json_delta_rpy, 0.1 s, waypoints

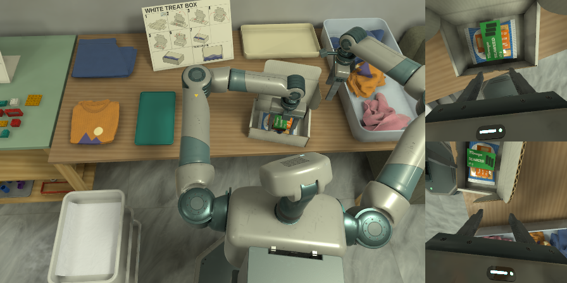R 681 -220 963, 0 0 -100, 100 -9 0, 76. L 528 -39 866, 0 0 -100, -9 -100 0, 76. Base. Camera -260 169 1981, 53 5 -85, 11 -99 1

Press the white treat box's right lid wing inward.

{"right": {"position": {"x": -0.3, "y": -0.3, "z": -0.4}, "rotation": {"roll": 0.0, "pitch": -0.1, "yaw": -0.1}}, "left": {"position": {"x": 0.1, "y": 0.2, "z": -2.9}, "rotation": {"roll": -0.2, "pitch": -0.1, "yaw": -0.6}}, "base": {"forward": 0.0, "left": 0.2, "turn_left": 0.1}}
